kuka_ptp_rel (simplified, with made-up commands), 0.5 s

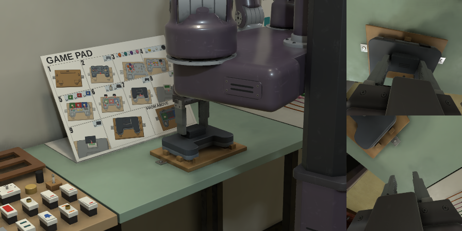R joints 26 22 48 124 2 -14 -75, 229 -274 121, 0 -1 -100, 73 -68 0, 38. L joints -51 36 56 70 -1 19 38, 300 -100 71, 1 0 -100, -23 -97 0, 66. Torso joints 805. Base. Camera -493 962 546, 60 -74 -32, -78 -62 -4

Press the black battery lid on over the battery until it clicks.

R: PTP_REL {A1 -0.10, A2 -0.04, A3 0.03, A4 0.05, A5 0.06, A6 -0.05, A7 0.05}
L: PTP_REL {A1 1.67, A2 -11.23, A3 1.36, A4 9.01, A5 0.61, A6 0.98, A7 -2.26}
